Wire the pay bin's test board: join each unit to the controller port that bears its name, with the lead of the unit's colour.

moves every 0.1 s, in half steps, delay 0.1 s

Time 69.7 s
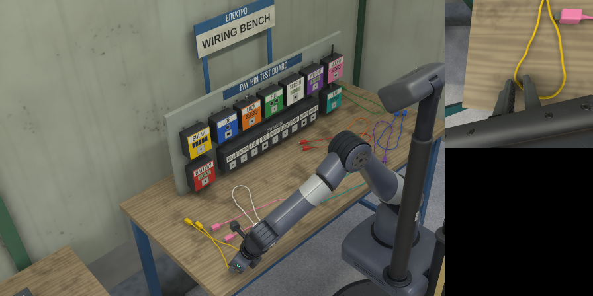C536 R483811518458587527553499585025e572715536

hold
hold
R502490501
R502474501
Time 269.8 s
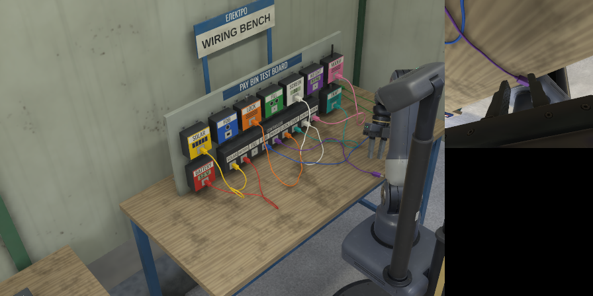C536 R621802635480587455596526508031e627700594

R500500500480594452500
R501498498480592452500
R501498498480592452500
R500500500480592452500
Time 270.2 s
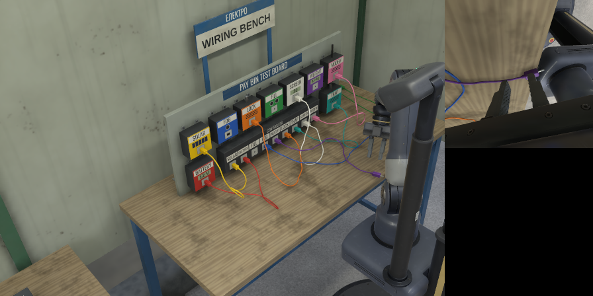C536 R621802635480586454574483435031e627700594

R500500500478592451500
R500500500480590452500
R500500500480592452500
R498498499480592452500
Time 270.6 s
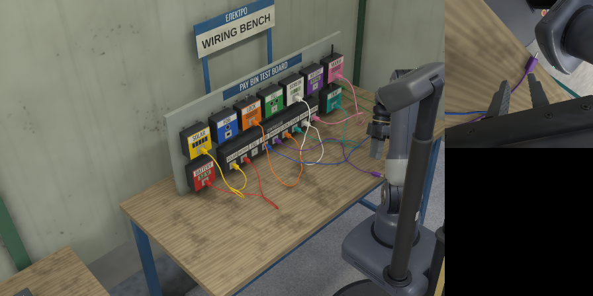C536 R621802635479586454506454411031e627700595

R500498500480584455500
R500500497485572459500
R500502487496538463500
R498502477507504467500
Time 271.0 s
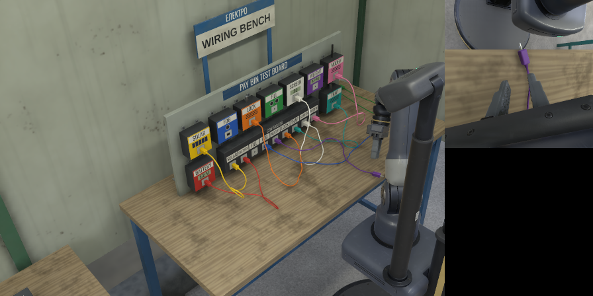C536 R621802634481587454443452433031e626699593

R496500473511488468500
R496500473511484468500
R496500473511484468500
R496500473511486468500
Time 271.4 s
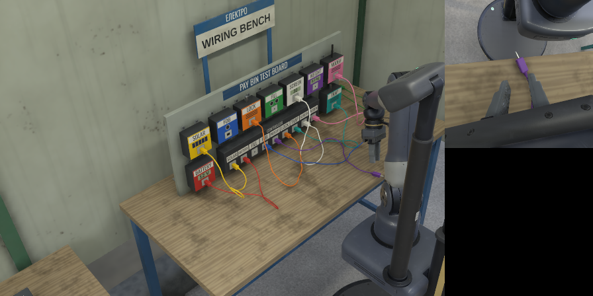C536 R620802629504591459440470426031e622697586

R496498473511486468500
R496498476510486469500
R498498477507486472500
R498498480506488477500
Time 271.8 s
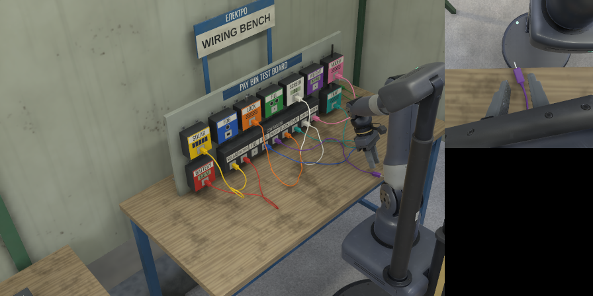C536 R619802623533589470444493417031e619696578

R498498490506494487500
R500500497
hold
hold
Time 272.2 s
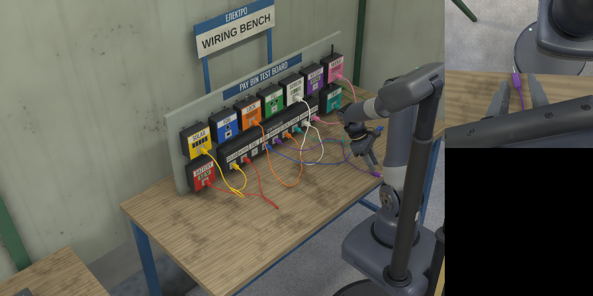C536 R619802621542587474447500415031e618695577

R504512501
R510524500
R513538500498498499500
R511546499
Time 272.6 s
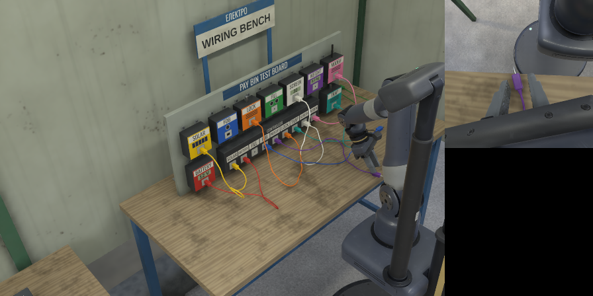C536 R620807621543587474448500415031e617696581

R507538501
R503522500
R500510500
hold
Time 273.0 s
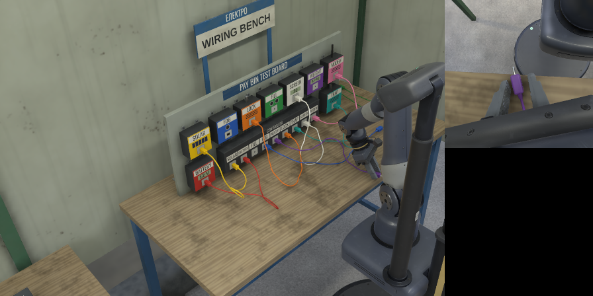C536 R621812621543586474448500415031e615697585

hold
R500506500500500503469
hold
hold
hold
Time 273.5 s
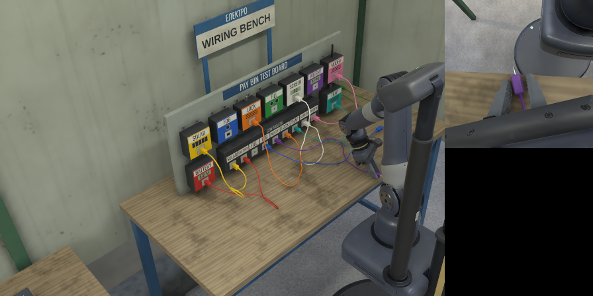C536 R621812622543587474448500415017e616697585

hold
hold
R500496497
R500480497
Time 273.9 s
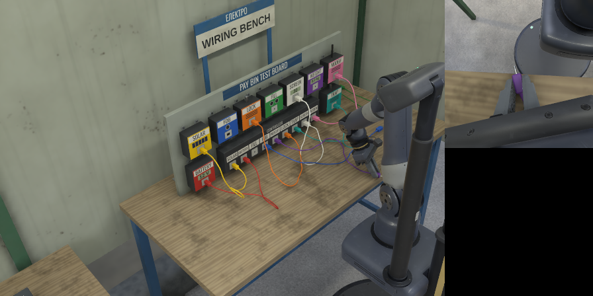C536 R621812622542587474448500415014e616697585

R499454504500494500500
R496432517500482500500
R493432528500472500500
R490448534498466499500
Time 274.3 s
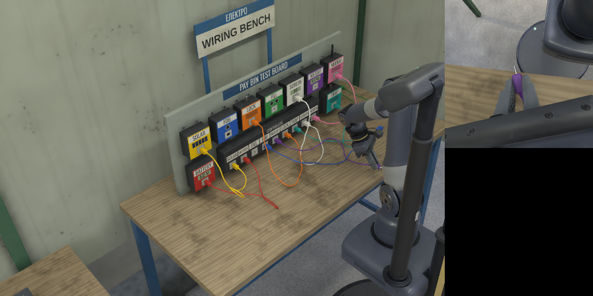C536 R620801624544587478456499410014e618696578

R489460535498462499500
R488466537501462498500
R488466537501462498500
R487466538500462500500
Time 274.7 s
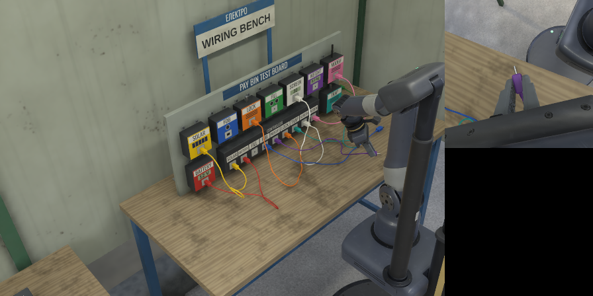C536 R618791633550586493486499401014e619695573

R487466538500462500500
R488468537500462500500
R488466537500462500500
R488466537500462500500
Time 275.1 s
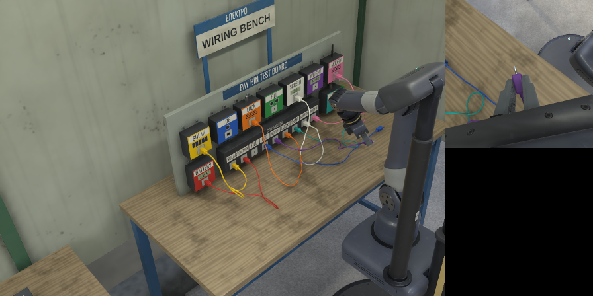C536 R615785640550587505512499401014e620695571

R487468538502462501500
R485470537502462501500
R485468537500462500500
R485468537500462500500
